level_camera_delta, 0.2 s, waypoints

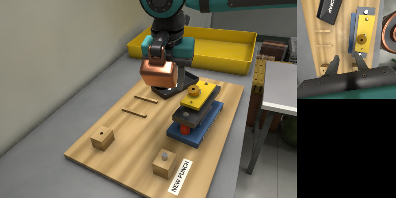R 35 302 464, 4 99 12, 96 0 -29, 46. Camera 480, -4 60 80, 100 6 0

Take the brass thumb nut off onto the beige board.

R518495504506525498500
